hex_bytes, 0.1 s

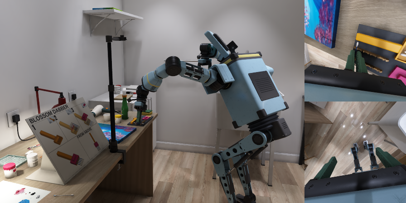R 417 258 2024, 0 100 0, 78 0 62, 110. L -98 523 1645, -13 90 -40, 28 43 86, 6. Base. Camera 556, 0 23 97, 100 1 0

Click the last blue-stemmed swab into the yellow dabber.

8008008008008008000008057FF817800800800ED1800800800
